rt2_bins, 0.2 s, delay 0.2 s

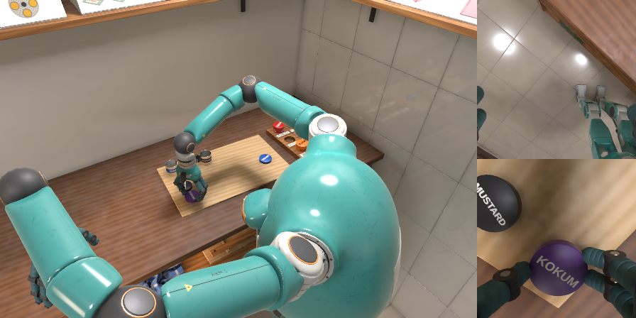R 456 -136 50, 0 0 -100, -100 -1 0, 45, tips 0 -31 145, 12 31 146, -12 32 146. L 460 368 312, 0 0 -100, 0 -100 0, 126, tips 0 75 145, 12 -74 147, -12 -74 147. Base. Camera -21 614 938, 28 -72 -64, -94 -35 -1

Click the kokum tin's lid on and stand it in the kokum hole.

0 144 103 141 128 128 128 193 128 128 128 128 128 128 128 128 128 128 128 128 128 128 128 0 128 128 128 128 128 128 128 128 128 128 128 128
